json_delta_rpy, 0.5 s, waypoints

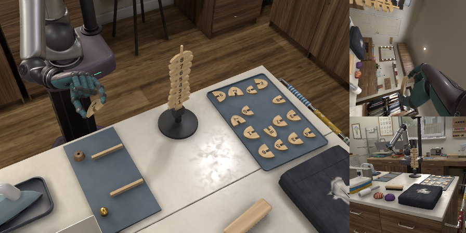R 526 -38 1214, 95 1 -30, 18 77 61, 34, tips 13 14 125, 15 81 126, 6 45 63, -10 43 56, -22 42 51. Base. Camera 1214 -190 1950, -57 33 -75, 49 87 1

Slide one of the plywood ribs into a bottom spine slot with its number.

{"arm": {"position": {"x": -12.4, "y": 66.8, "z": -74.5}, "rotation": {"roll": -12.4, "pitch": 10.0, "yaw": 36.4}, "grip": 0.20, "thumb": {"thumb_x": 0.7, "thumb_y": 12.0, "thumb_z": -1.1}, "index": {"index_x": 0.9, "index_y": -12.2, "index_z": -1.2}, "middle": {"middle_x": 0.0, "middle_y": 0.0, "middle_z": 0.7}, "ring": {"ring_x": -0.1, "ring_y": 0.2, "ring_z": -0.2}, "little": {"little_x": 0.3, "little_y": 0.0, "little_z": 0.1}}, "base": {"forward": 0.1, "left": 0.2, "turn_left": 0.0}}
